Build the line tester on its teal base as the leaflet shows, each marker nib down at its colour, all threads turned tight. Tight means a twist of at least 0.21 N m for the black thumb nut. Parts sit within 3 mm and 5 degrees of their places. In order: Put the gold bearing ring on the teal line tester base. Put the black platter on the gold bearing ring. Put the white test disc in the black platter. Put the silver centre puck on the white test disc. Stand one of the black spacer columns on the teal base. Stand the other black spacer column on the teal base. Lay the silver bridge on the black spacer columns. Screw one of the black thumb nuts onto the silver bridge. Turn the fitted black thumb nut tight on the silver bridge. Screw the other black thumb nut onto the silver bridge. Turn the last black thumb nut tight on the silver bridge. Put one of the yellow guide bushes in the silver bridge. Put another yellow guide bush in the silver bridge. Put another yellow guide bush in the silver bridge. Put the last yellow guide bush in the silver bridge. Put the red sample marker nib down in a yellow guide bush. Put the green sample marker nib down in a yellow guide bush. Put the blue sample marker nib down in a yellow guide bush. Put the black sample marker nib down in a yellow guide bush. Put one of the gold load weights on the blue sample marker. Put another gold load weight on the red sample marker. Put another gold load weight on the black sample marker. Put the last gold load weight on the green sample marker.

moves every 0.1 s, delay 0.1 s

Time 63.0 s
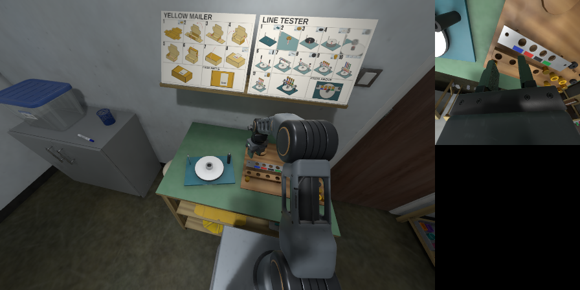C548 R552660379500600501591500541038e548562310

R552504490
R552505490
R553505489
R552504489
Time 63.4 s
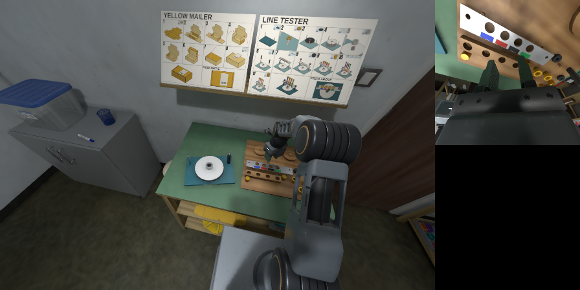C548 R574662374500600501591500541038e558561308

R552503489
R552504489500501500500
R552504489
R552504490
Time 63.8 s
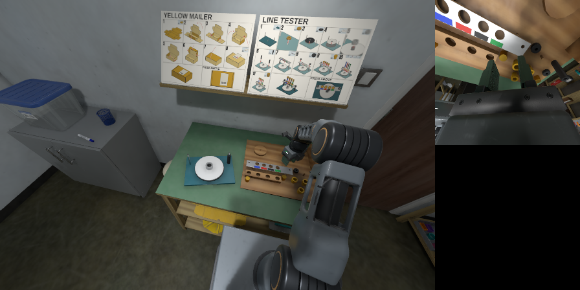C548 R596664369500600501592500540038e569563307

R552504490
R553505489
R553504489
R551504490
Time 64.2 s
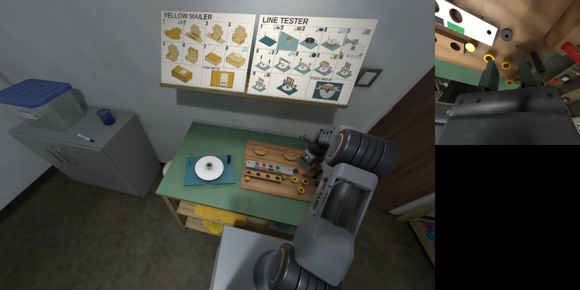C548 R618666364500600501592500540038e580568305

R546504491
R535503493
R523502495
R511500498
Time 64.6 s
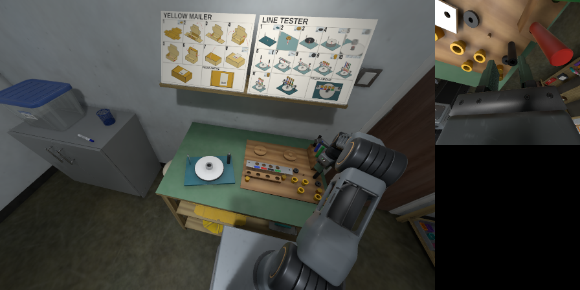C548 R636667361500600501592500540038e589574304

hold
hold
hold
hold
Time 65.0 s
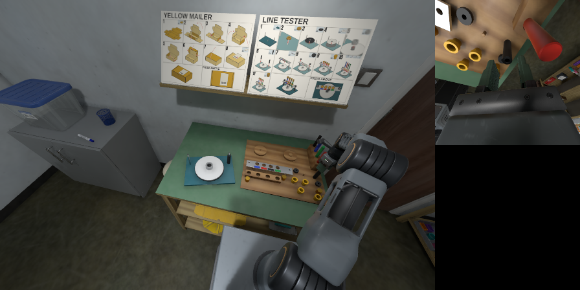C548 R638667361500600501592500540038e591575304

R500504500
R499509500
R499514500
R499516500
R500517500
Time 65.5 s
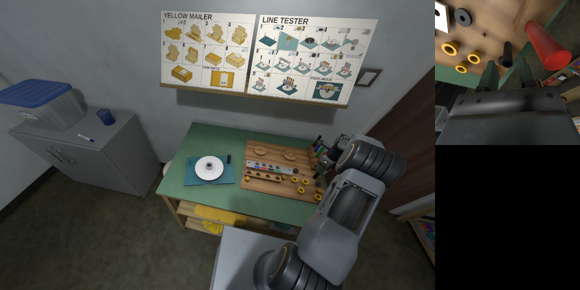C548 R637670361500600500592500540038e591577305

R500515500
R500512500
R500509500
hold
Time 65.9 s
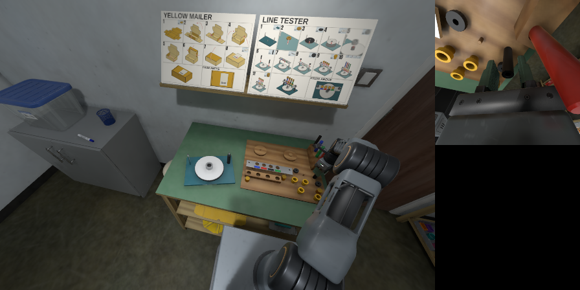C548 R637677361500600500592500540038e592580306

hold
R500500500499500500471
hold
hold
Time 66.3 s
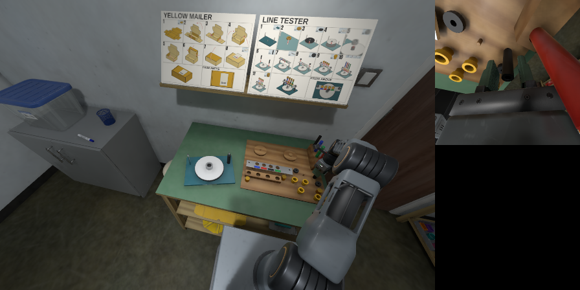C548 R637678361500600500592500540038e592581306

hold
hold
hold
hold
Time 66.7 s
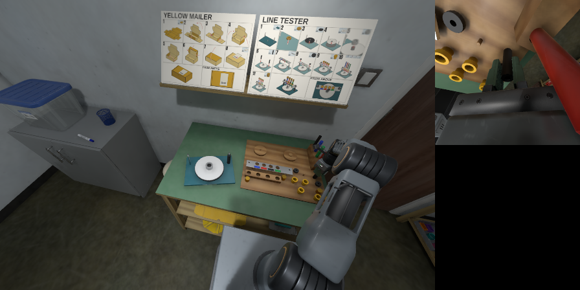C548 R637678361500600500592500540019e592581306

hold
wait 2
R500493500
R499484500
R491475499
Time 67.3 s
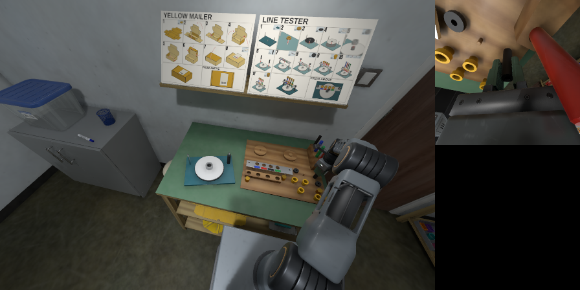C548 R637676361500600500592500540019e592581306

R481473498
R466479498
R454487498
R447492497
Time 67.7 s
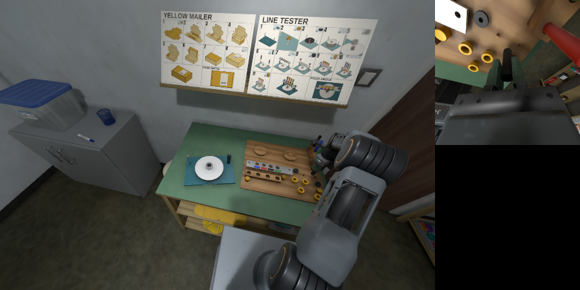C548 R627667360500600500592500540019e586571304

R446493496500501500500
R445494497
R445495499
R446494500
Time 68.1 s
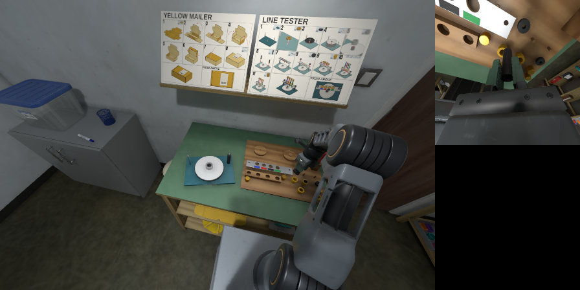C548 R604664359501600500592499539019e575561302

R446494500
R445494501
R445495502
R445494503
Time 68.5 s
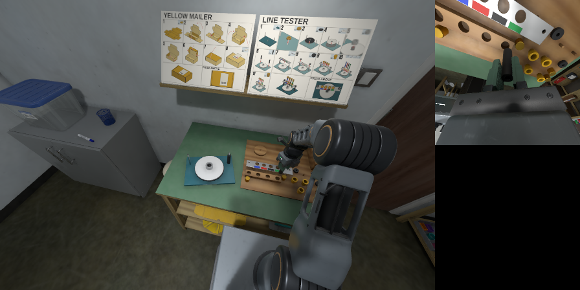C548 R581662359501600500592499539019e563555300

R446494503
R446494504
R446495505
R446495506
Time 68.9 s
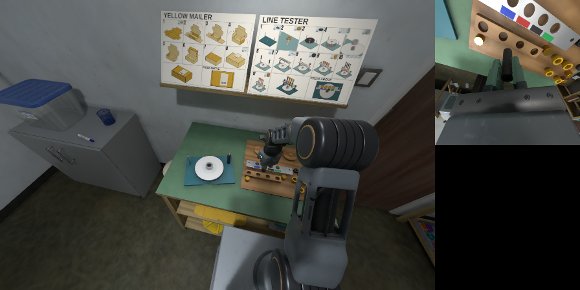C548 R558659361500600500592499539019e553552299

R446494507
R446494508
R446494509500501500500
R446495509
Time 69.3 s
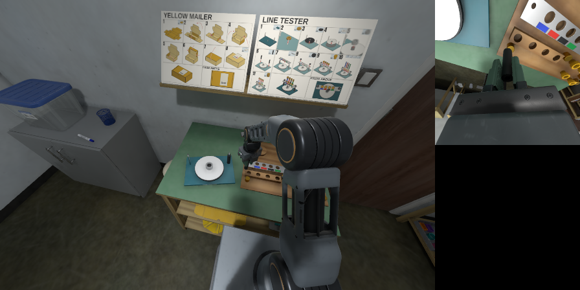C548 R535657364500600500592500539019e543552299

R446495509
R447494510
R447494512
R447494513
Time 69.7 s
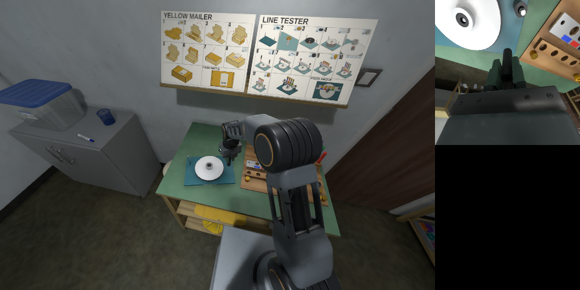C548 R512655368501600500592499538019e533555301

R446495513
R447495513
R447495514
R448495515
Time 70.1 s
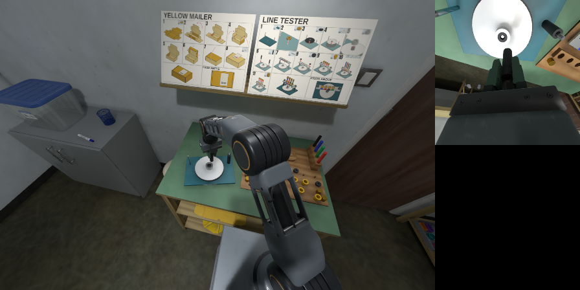C548 R490652374501600500592499538019e523562305

R448495516
R450495516
R453495516
R464496512
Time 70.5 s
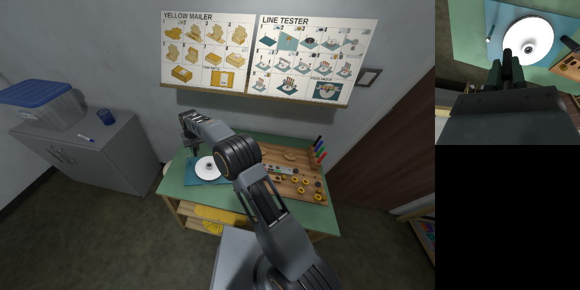C548 R468650380501600500592499538019e512576310

R477497507500500501500
R490498504
hold
hold
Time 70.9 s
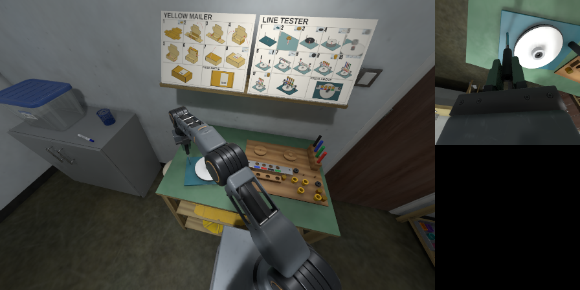C548 R459649383500600500593500538019e506588313

R500499500
hold
hold
hold
R500503500
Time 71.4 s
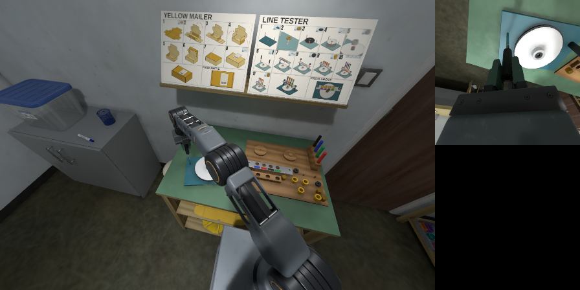C548 R459649383500600500593500538019e506588313

R500505500
R500507500
R500506500501500499500
R500506500
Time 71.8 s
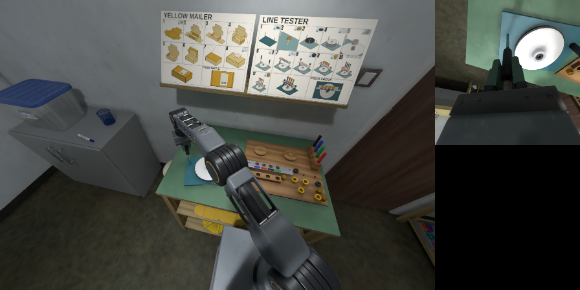C548 R459651383500600500593500538019e506589313

R500504500
hold
hold
hold
R500504500
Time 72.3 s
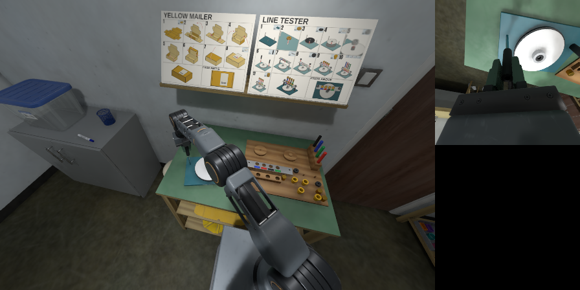C548 R459653383501600501592499538019e505589313

R500510500
R500520500
R500528500
R500533500
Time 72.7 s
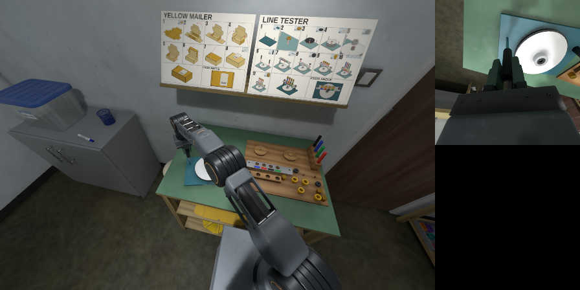C548 R459659383501600501592499538019e505591314

R500532500
R500530500
R501527500
R501519500
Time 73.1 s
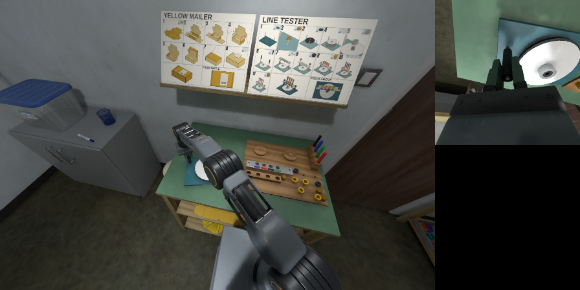C548 R459672383501600501592499538019e504598315

R500510500
R500504500
hold
hold
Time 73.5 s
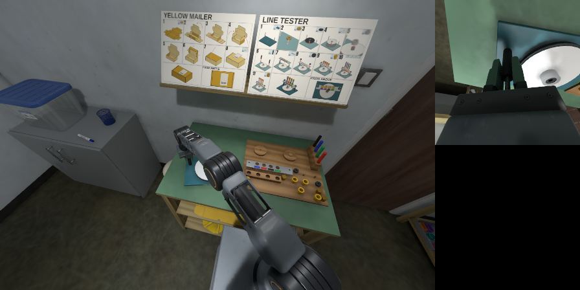C548 R459676383501600501592499538019e504601316

R500500500500500500512
hold
hold
hold
hold
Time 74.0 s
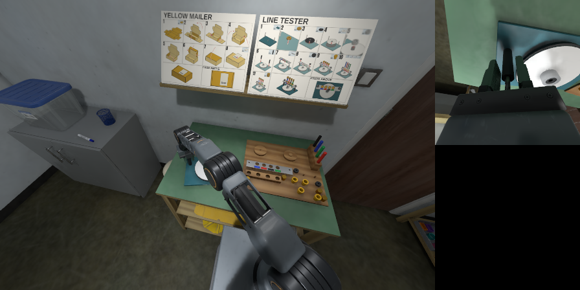C548 R459676383501600501592499538031e504601316

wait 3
R500493500
R500484500
R501470500
R503461499500500500527
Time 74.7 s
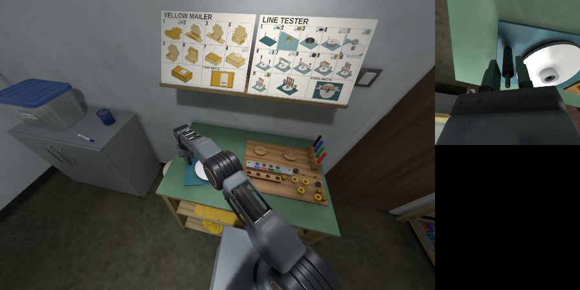C548 R459673383501600501592499538031e504599315

R512465496500497500500
R523477491500494500500
R536492487500492500500
R545503485499490500500
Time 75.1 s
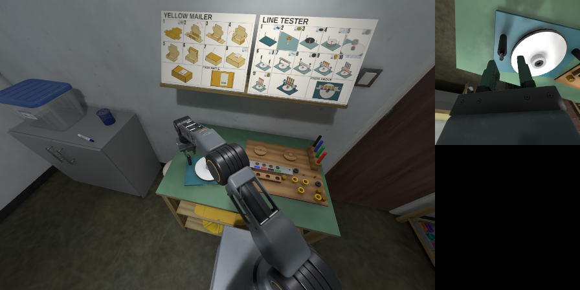C548 R464660381501600501591499542040e508585313

R549509485499488500500
R550510486500488500500
R550510487500488500500
R551510488499488500500
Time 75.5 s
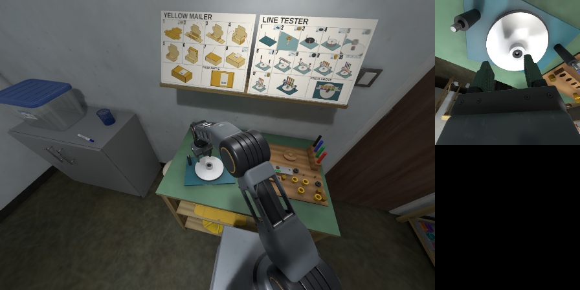C548 R484663375500600501583499556058e517571309

R551511490499488500500
R551511492500488500500
R551510494500488500500
R552510495500488499500
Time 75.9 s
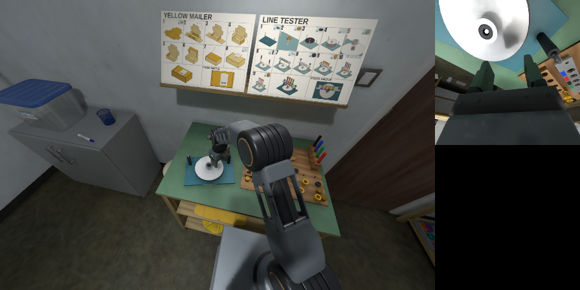C548 R505667371499600500572500570058e527564308

R552510497500488499500
R551510498500488500500
R551510500500488500500
R551510502500488500500
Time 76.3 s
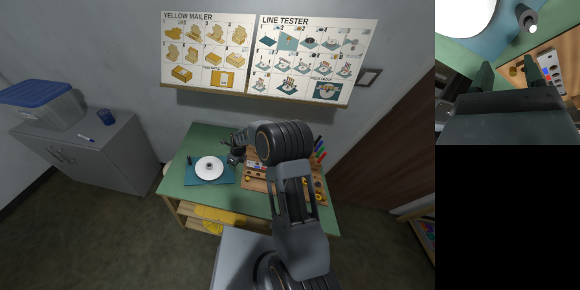C548 R527671369500600500558500581058e537562309

R551511504500488500500
R551511505500488500500
R551510507500488499500
R551510508500488499500
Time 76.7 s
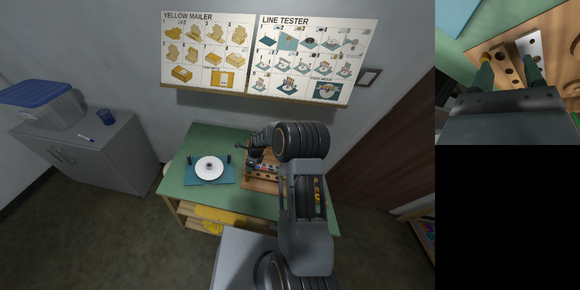C548 R549676371499600500543500590058e548565312

R549510510500488500500
R545509510500489500500
R534506508500492500500
R522504505500495499500
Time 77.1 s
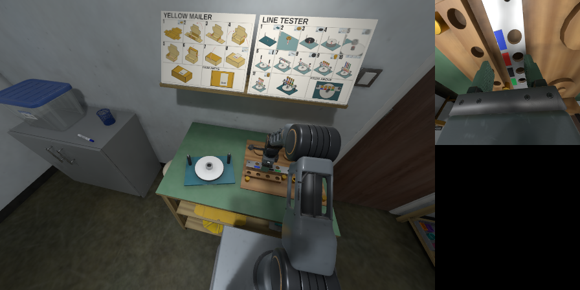C548 R569680374499600500527500596058e558570315

R510502502501498499500
hold
hold
hold
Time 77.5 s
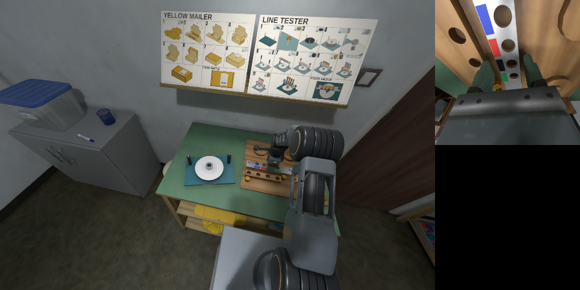C548 R575681375500600500522500597058e562572316

hold
R500503500
R500507500
R500511499
R500513499
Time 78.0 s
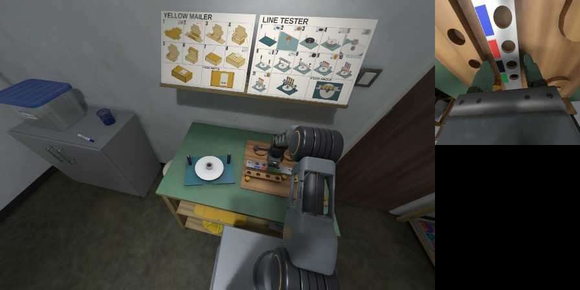C548 R575683376500600500522500597058e562573317

R500511500
R500508500
R500504500
hold
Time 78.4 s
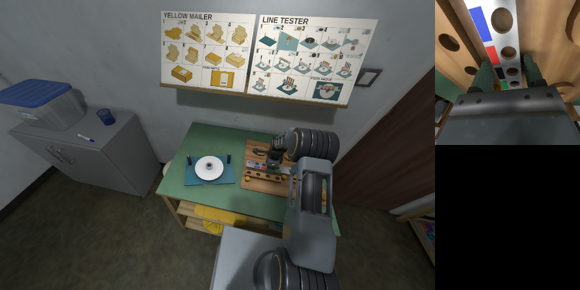C548 R575687375500600500523500597058e562576318

hold
R500500500500500500476
hold
hold
hold
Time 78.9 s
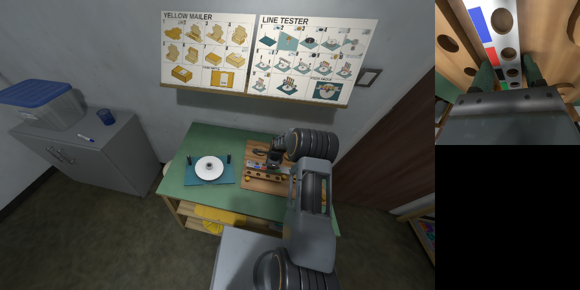C548 R575687375500600500523500597056e562576318

hold
hold
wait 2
R500492500
R498485499
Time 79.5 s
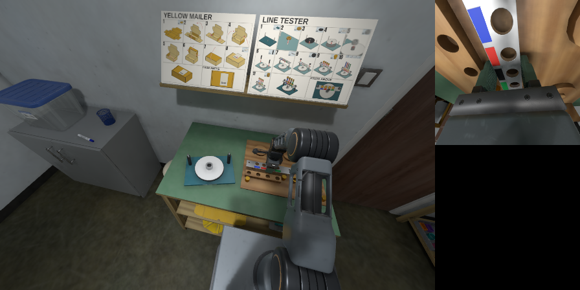C548 R575687375500600500523500597046e562576318

R489476497500499500500
R478473494500498500500
R466475491500497500500
R456482488499496500500
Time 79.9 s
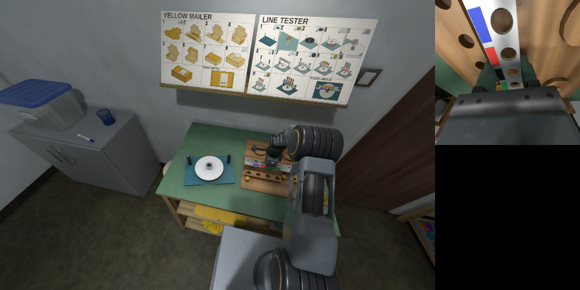C548 R571679374500600500521499598046e559570315

R450486489499496500500
R448487491500495500500
R448487494500495501500
R447486497500495501500
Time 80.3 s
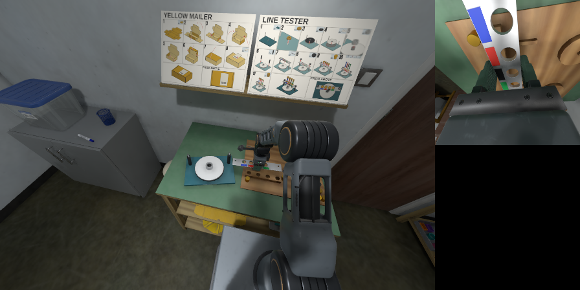C548 R551672370501600500515500599046e549562310

R448486501500495500500
R448486503500495500500
R448486507500496501500
R449486509500496501500
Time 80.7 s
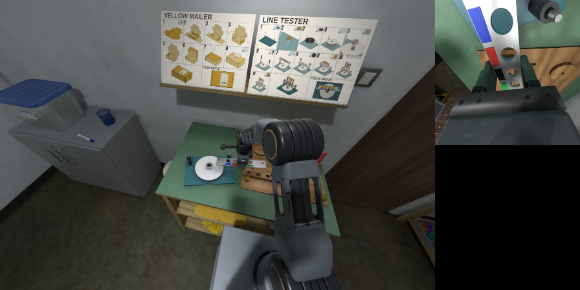C548 R529667370501600500508500600046e538560308

R450487512500495500500
R450487514500495500500
R450487518500495500500
R453489519500495501500
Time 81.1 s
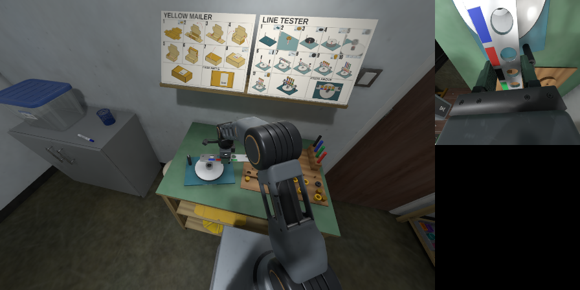C548 R507661374501600500501500600046e528563308

R461495517500496501500
R470501514
R483507509500499500500
R493508504
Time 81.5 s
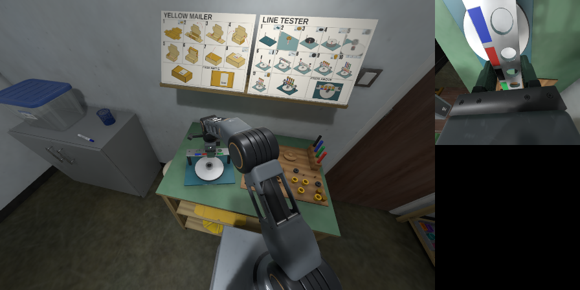C548 R490659382500600500496500600046e520572312

R499505501
hold
hold
hold
hold
